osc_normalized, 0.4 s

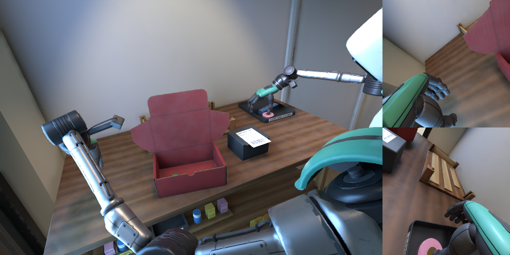R 624 -366 42, 11 12 -99, 67 72 16, 72, tips 14 3 125, 21 90 126, 4 90 125, -12 90 122, -27 91 108. L 635 423 133, 1 0 -100, -97 25 -1, 40, tips 15 -20 124, 21 -74 125, 4 -74 125, -12 -75 122, -27 -77 109. Base. Camera 69 494 507, 70 -53 -48, -64 -77 -10

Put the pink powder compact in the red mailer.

[-0.138, -0.131, 0.184, -0.142, 0.128, 0.002, -0.50, 0.007, 0.000, 0.000, 0.000, 0.000, 0.000, 0.000, 0.000, 0.000, 0.000, 0.000, 0.000, 0.000, 0.000, 0.000, 0.000, 0.000, 0.000, 0.000, 0.000, 0.000, 0.17, 0.000, 0.000, 0.000, 0.000, 0.000, 0.000, 0.000, 0.000, 0.000, 0.000, 0.000, 0.000, 0.000, 0.000, 0.000, 0.000, 0.000, 0.000]
